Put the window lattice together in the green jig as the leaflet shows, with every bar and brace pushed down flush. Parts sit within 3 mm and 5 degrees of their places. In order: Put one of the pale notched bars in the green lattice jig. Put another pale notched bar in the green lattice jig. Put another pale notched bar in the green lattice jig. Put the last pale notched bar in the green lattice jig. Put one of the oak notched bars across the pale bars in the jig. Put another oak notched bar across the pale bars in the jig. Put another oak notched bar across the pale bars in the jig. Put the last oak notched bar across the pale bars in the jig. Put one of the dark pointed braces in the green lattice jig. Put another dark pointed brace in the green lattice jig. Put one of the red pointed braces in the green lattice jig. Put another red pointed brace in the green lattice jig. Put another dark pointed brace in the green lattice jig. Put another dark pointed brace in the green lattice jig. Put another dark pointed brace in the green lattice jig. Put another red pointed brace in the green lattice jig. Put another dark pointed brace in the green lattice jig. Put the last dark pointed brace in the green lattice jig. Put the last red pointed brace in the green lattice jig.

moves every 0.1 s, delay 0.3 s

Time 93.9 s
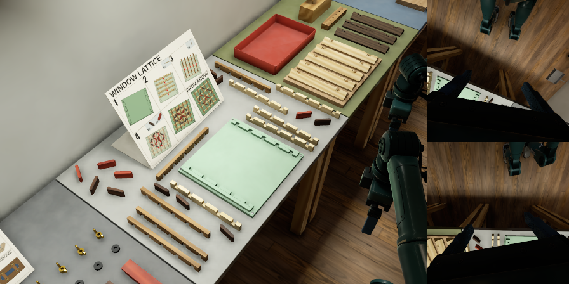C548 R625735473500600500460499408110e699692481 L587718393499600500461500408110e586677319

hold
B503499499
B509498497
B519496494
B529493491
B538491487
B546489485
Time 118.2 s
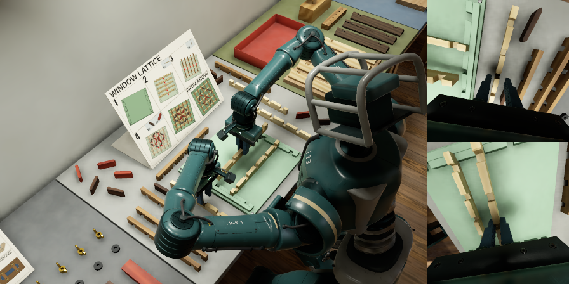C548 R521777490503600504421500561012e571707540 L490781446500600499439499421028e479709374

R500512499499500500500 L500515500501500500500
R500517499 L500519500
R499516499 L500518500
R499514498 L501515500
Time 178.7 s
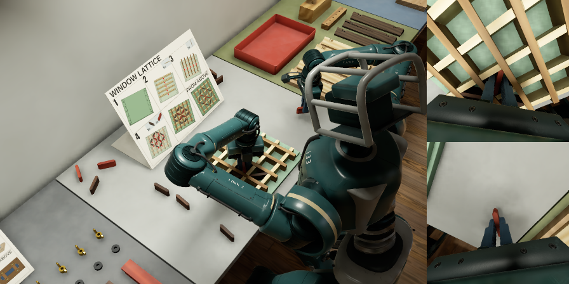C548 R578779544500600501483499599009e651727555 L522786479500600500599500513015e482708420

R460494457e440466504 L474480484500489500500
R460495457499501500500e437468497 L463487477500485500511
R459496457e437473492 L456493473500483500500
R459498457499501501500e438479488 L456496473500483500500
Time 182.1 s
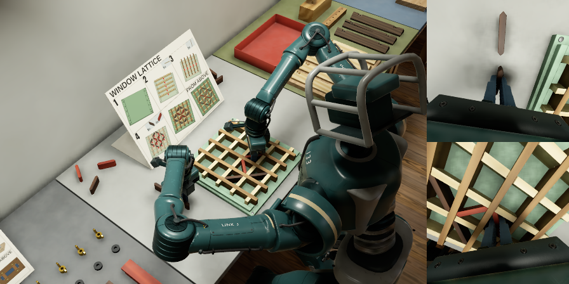C548 R529786490499600500487499599009e577706544 L473790448499600500570501572009e476717376

R501498500 L503474501500501500500
R501494500 L517474509500505500500e503485506
R500489501 L534479516500509500500e502483516
R501482508500498500500 L544485521500512500500e501483524
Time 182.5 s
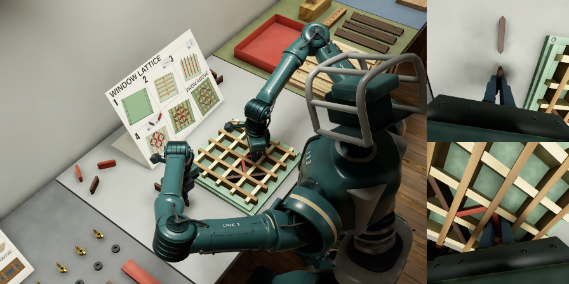C548 R530787490499600500487499599015e577706544 L473782449499600500570500571009e477714375

R503476517500495500500 L547490522500513499500
R506478530500491500500 L547493522500513499500
R508485542500487500512 L548495522500513499500
R509490549500485500500 L547496522500514500500
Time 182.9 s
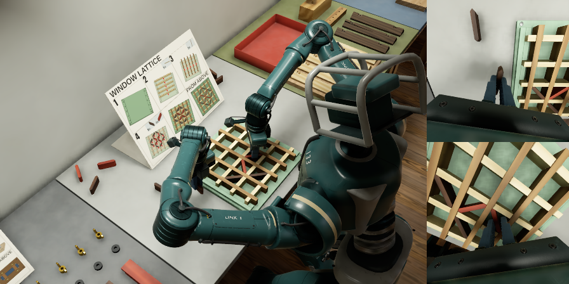C548 R530780494499600500484499599015e581703546 L489775457499600500580501560009e478707383

R509492551500485500500 L548497523500514500500
R509494551500485499500e534509514 L548498523500513500500
R509496551501485499500e532508511 L547499522500513499500
R509497551501484500500e530510510 L547500522500513499500e515491542
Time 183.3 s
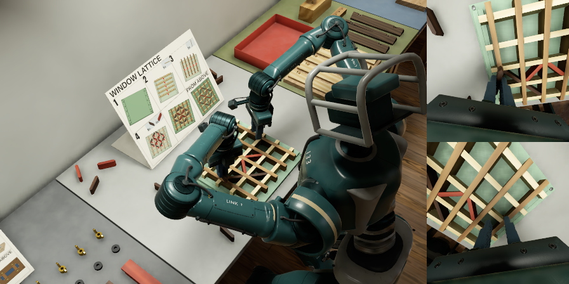C548 R534774513499600500465500594027e596707554 L509773466499600500590501543009e479703399

R510497551501484500500e528510508 L547501522501513499500
R510499551500484500500 L544503521501512500500
R509501550500484500500 L539506518501511500500
R508504547501486500500 L527507513500508499500
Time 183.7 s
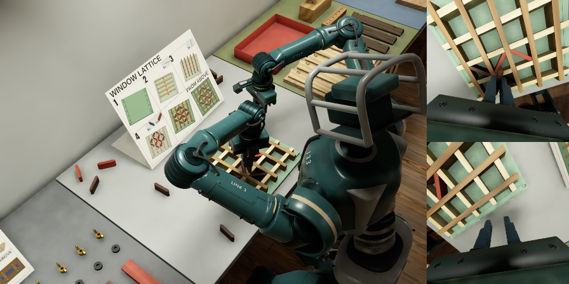C548 R538773537500600500443500582027e609711558 L531773477500600501597500523009e485700417

R507505542501487500500 L517507507500505499500
R506506530501491500500 L507505503
R503507518500494500500 L502502501
R501505507
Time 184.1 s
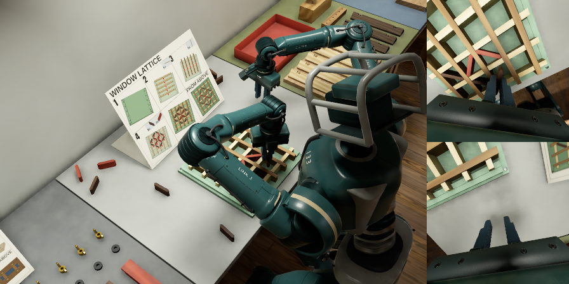C548 R541774554500600500429500570027e616716560 L541776482500600501599500513009e490700429

hold
hold
hold
hold
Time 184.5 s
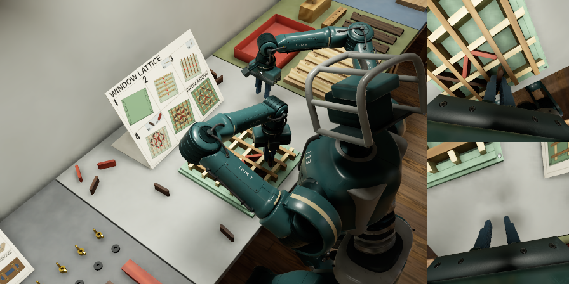C548 R542776558500600500425500566027e618717561 L541776482500600501599500513009e491700430

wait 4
L500505500
L500509501
L500511501
L500511500
L500512500
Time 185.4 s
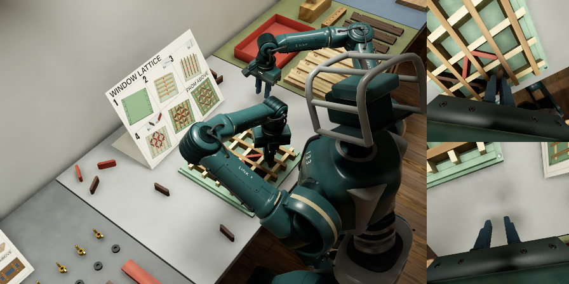C548 R542776558500600500425500566027e618717561 L541778482500600501599500513009e490701431

L500513500
L500513500
L500512500
L500509500
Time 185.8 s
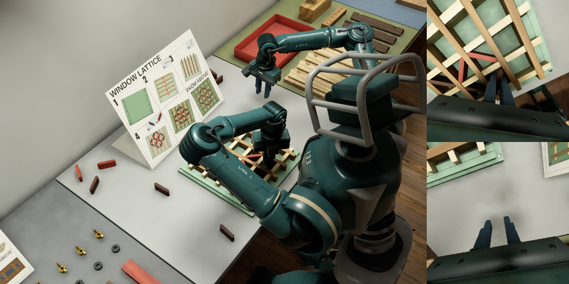C548 R542776558500600500425500566027e618717561 L541783482500600501599500513009e490703432

L500505500
L500502500
L500502500
hold
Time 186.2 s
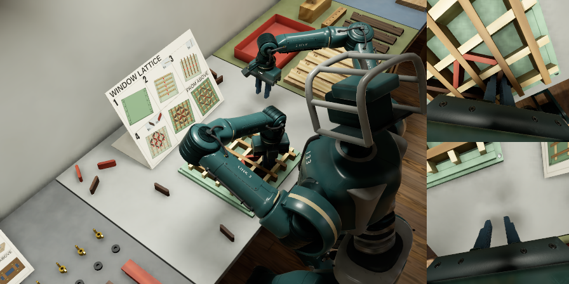C548 R542776558500600500425500566027e618717561 L541786482500600501599500513009e490705433

hold
L500502500500500500510
L500501500500500500506
hold
L500498500
L500494500
L499489498
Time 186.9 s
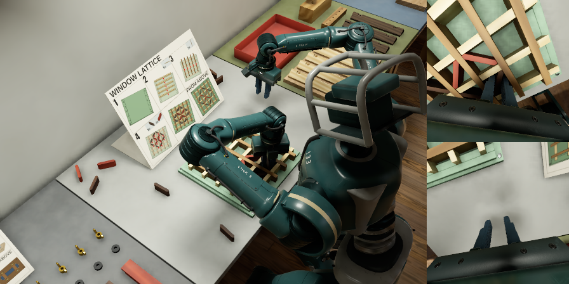C548 R542776558500600500425500566027e618717561 L541787482500600501599500513015e490705434

L496481493500498500500
L491476485500496499500
L484480471499492497500
L477487460499489496515
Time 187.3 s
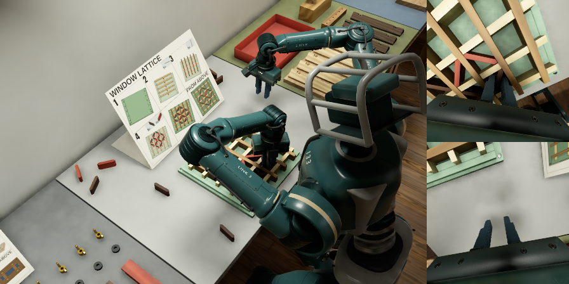C548 R542776558500600500425500566027e618717561 L541784481500600501599500513015e490703431

R499500499 L473493455498487495500e479500441
L473496454498487495500e483503438
L474497454497487495500
L473498453497487496500
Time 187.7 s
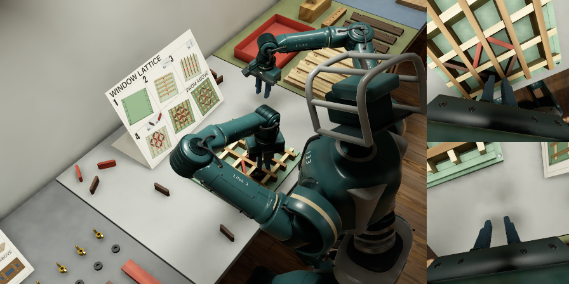C548 R542776558500600500425500566027e618717561 L534776469504600501597496525020e482701411

L473500453497487496500
L473501453497487496500
L473503454496487496500
L473504455496487496500
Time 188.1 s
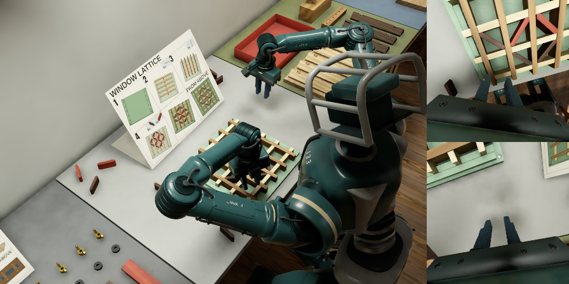C548 R542776558500600500425500566027e617717561 L523775449511599499590490543030e478707383

L474506457496488496500
L477508462497490496500
L484509472497493498500
L490509483498496499500
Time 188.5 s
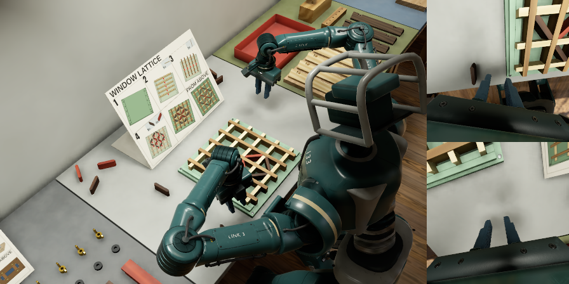C548 R542776558500600500425500566027e617717561 L512776430518598498579487560030e483719356

L495505493498498500500
L498502498
hold
hold
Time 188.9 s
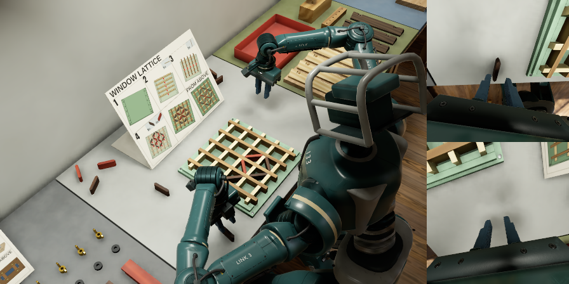C548 R542776558500600500425500566027e617717561 L506780420522598497573486567030e488725347

L501507501
L501514502e498500502
L502518502e498499501
L501517502
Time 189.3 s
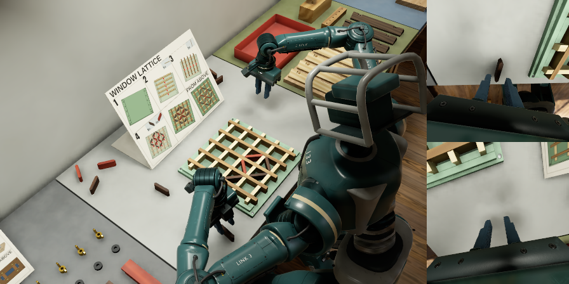C548 R542776558500600500425500566027e617717561 L506780420521598496572487568030e488725347

L501514501
L501510501
L501505501
L501502500
